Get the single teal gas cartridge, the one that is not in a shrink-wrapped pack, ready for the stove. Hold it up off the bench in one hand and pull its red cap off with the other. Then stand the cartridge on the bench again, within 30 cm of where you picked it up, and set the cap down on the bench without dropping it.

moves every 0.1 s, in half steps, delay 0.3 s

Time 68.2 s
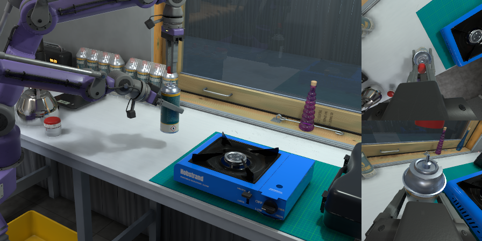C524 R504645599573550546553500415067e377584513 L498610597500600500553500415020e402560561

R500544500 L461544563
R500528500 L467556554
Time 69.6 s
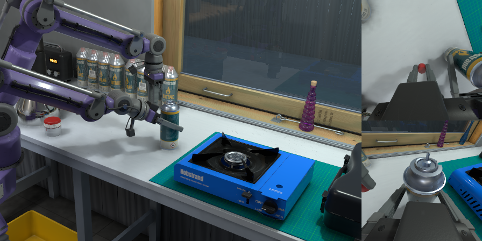C524 R503660598573550546553500415080e380590515 L482658623500600500553500415020e401560568

R426470456 L500554500
R427464454 L500536500
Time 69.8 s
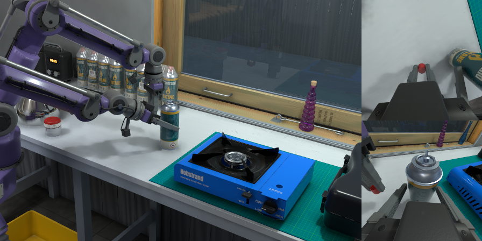C524 R500659596573550546553500415080e378586513 L482665623500600500553500415020e404562570

R436460459 L498522499
R453468471 L500512500
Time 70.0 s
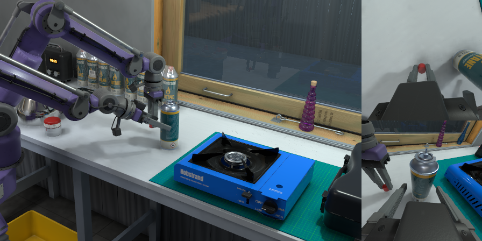C524 R491656591573550546553500415080e374579509 L482674623500600500553500415020e407564571

R472478482 L500506500
R488490492
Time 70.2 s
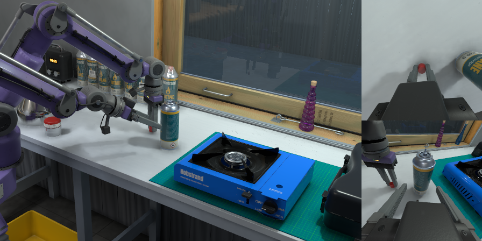C524 R485653587573550546553500415080e369572505 L482677623500600500553500415020e409566572

hold
hold
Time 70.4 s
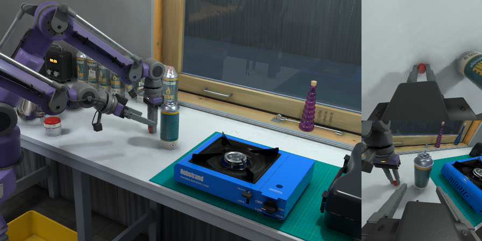C524 R479649584573550546553500415080e364568501 L481678623500600500553500415020e410566573

hold
L500500500500500500524
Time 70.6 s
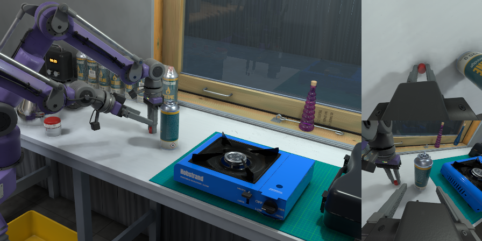C524 R478647582573550546553500415080e362566500 L482679623500600500553500415020e410566573

hold
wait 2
L500494500
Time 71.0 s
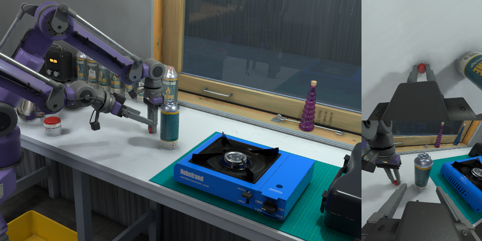C524 R478647583573550546553500415080e362566500 L482679623500600500553500415026e410566573

L500482500
L500460500
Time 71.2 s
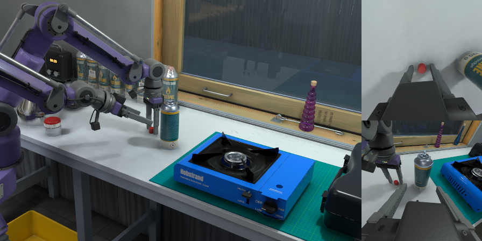C524 R478647583573550546553500415080e362566500 L482679623500600500553500415044e410566573

L500434500
L500412500
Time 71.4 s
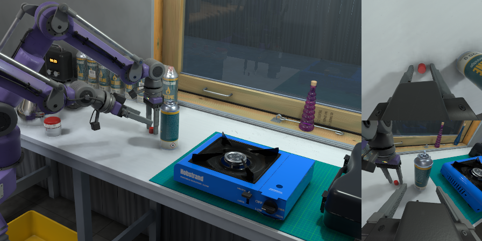C524 R478647583573550546553500415080e362566500 L482678623500600500553500415044e410566573

L500400500
L500410500
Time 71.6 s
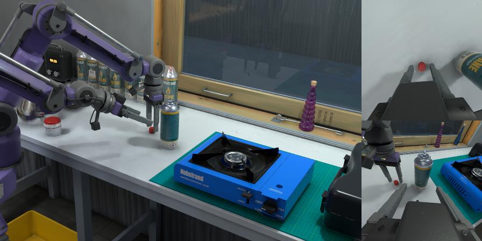C524 R478648583573550546553500415080e362566500 L482674623500600500553500415044e408565572

L500436500
L500464500
